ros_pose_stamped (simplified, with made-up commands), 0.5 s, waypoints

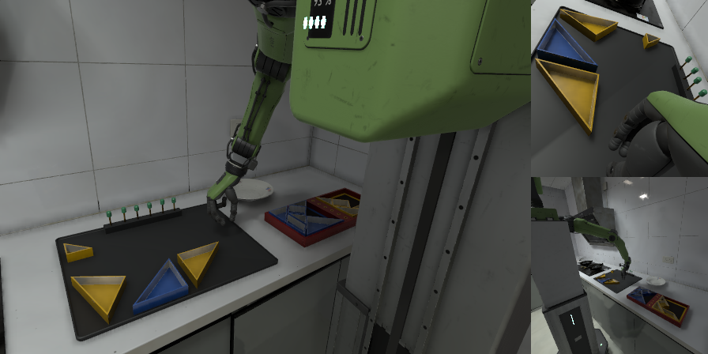R -37 -570 80, -19 17 -97, 93 -29 -23, 13, tips 15 33 124, 24 61 125, 7 61 125, -10 40 66. Base. Camera 320 215 550, -49 -79 -36, -86 50 6
pose: {position: {x: -0.0370, y: -0.5696, z: 0.0800}, orientation: {x: -0.803, y: -0.582, z: 0.028, w: 0.126}}
gripper: {position: 0.0130}
thumb: {thumb_x: 0.0148, thumb_y: 0.0331, thumb_z: 0.1241}
index: {index_x: 0.0235, index_y: 0.0609, index_z: 0.1253}
middle: {middle_x: 0.0067, middle_y: 0.0613, middle_z: 0.1248}
ring: {ring_x: -0.0099, ring_y: 0.0402, ring_z: 0.0658}
base: {forward: 0.0000, left: 0.0000, turn_left: 0.000}

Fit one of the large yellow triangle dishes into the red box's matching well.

pose: {position: {x: -0.0379, y: -0.5694, z: 0.0796}, orientation: {x: -0.803, y: -0.582, z: 0.026, w: 0.126}}
gripper: {position: 0.0129}
thumb: {thumb_x: 0.0147, thumb_y: 0.0332, thumb_z: 0.1241}
index: {index_x: 0.0235, index_y: 0.0605, index_z: 0.1253}
middle: {middle_x: 0.0067, middle_y: 0.0614, middle_z: 0.1248}
ring: {ring_x: -0.0099, ring_y: 0.0406, ring_z: 0.0656}
base: {forward: 0.0023, left: 0.0002, turn_left: 0.108}
